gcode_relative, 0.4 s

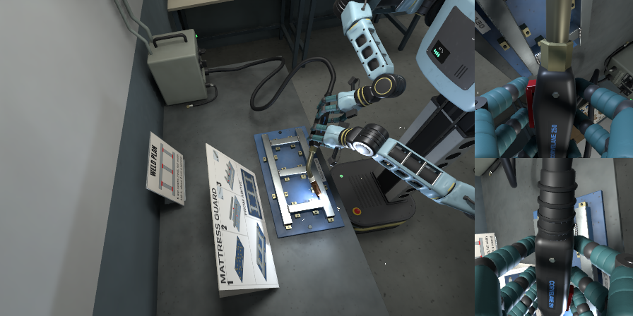R 452 -26 1013, 55 -36 -75, -78 11 -62, 29, tips 19 -21 131, 19 24 131, -19 22 130, -19 -23 131. L 492 41 978, 30 -67 -68, 82 -18 54, 39, tips 19 24 130, 19 -31 131, -19 -32 131, -19 23 130. Base. Camera 784 523 1668, 0 -54 -84, -99 14 -9

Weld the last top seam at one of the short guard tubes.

T1 G91 G1 X0.6 Y2.2 Z0.0 A0.0 B0.0 C0.0 S14.2
T2 G91 G1 X0.6 Y1.8 Z0.7 A0.0 B0.0 C0.0 S24.2
